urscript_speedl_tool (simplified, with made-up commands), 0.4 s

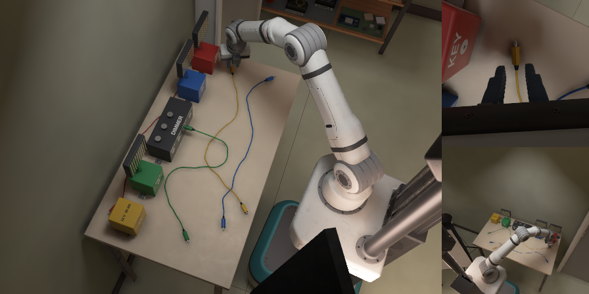R 93 1351 1103, -2 99 16, 99 -1 14, 25. Base. Camera 1416, 3 88 47, 100 -3 0

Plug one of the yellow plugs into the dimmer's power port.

speedl(in_tool([0.000, 0.002, 0.010, 0.00, 0.01, 0.04]), a=5)
rq_move(196)
set_base([0.000, 0.000, 0.000])
